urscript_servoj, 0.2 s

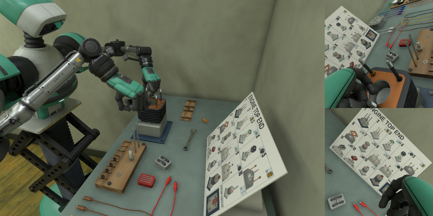R joints 81 46 -53 116 61 -95 48, 503 -130 276, -1 -1 -100, 98 17 -1, 10, tips 18 29 106, 18 65 108, 7 43 74, -10 40 66, -22 39 59. L joints 64 77 -54 124 94 -58 0, 433 182 183, -7 -13 -99, -70 71 -5, 28, tips 16 -18 106, 16 -76 108, 6 -44 74, -10 -40 66, -21 -39 59. Torso joints 246. Base. Camera 730 -597 582, -24 84 -49, 96 27 -1
servoj([1.4121, 0.8048, -0.9234, 2.0251, 1.0577, -1.6558, 0.8296]) # right
rq_move(230) # right
set_thumb([0.018, 0.029, 0.106]) # right
set_index([0.018, 0.065, 0.108]) # right
set_middle([0.007, 0.043, 0.074]) # right
set_ring([-0.010, 0.040, 0.066]) # right
set_little([-0.022, 0.039, 0.059]) # right
servoj([1.1164, 1.3409, -0.9386, 2.1625, 1.6488, -1.0044, 0.0005]) # left
rq_move(182) # left
set_thumb([0.016, -0.018, 0.106]) # left
set_index([0.016, -0.076, 0.108]) # left
set_middle([0.006, -0.044, 0.074]) # left
set_ring([-0.010, -0.040, 0.066]) # left
set_little([-0.021, -0.039, 0.059]) # left
set_torso([0.246])
set_base([0.000, 0.000, 0.0000])

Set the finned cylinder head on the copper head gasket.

rq_move(231) # right
set_little([-0.021, 0.039, 0.059]) # right
servoj([1.1470, 1.3309, -0.9115, 2.1334, 1.6859, -1.0526, -0.0136]) # left
rq_move(181) # left
set_index([0.016, -0.077, 0.108]) # left
set_base([0.000, 0.000, -0.0002])
